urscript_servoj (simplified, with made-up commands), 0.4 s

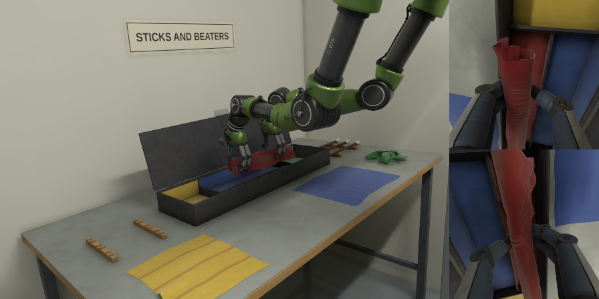R joints -15 21 75 -9 -64 -164, 616 -90 914, -14 0 -99, -99 0 14, 10, tips 0 -14 145, 12 13 146, -12 14 147. L joints -13 20 76 -7 -64 -166, 617 110 914, -14 0 -99, 99 0 -14, 0, tips 0 5 143, 12 -7 145, -12 -8 145. Torso joints 750. Base. Camera -289 1004 1295, 72 -65 -24, -68 -73 -8
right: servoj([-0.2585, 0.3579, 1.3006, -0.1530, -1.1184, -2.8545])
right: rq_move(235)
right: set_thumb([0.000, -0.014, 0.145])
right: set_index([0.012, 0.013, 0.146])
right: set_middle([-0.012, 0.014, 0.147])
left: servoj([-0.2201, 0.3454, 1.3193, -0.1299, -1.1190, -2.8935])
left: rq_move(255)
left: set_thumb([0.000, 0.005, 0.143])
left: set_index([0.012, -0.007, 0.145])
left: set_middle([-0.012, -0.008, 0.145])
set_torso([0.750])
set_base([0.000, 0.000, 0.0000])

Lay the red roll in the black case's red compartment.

right: rq_move(255)
right: set_thumb([0.000, -0.009, 0.144])
right: set_index([0.012, 0.011, 0.145])
right: set_middle([-0.012, 0.010, 0.146])
left: rq_move(254)
left: set_thumb([0.000, 0.001, 0.141])
left: set_index([0.012, -0.004, 0.144])
left: set_middle([-0.012, -0.005, 0.144])
set_base([0.000, 0.000, -0.0001])
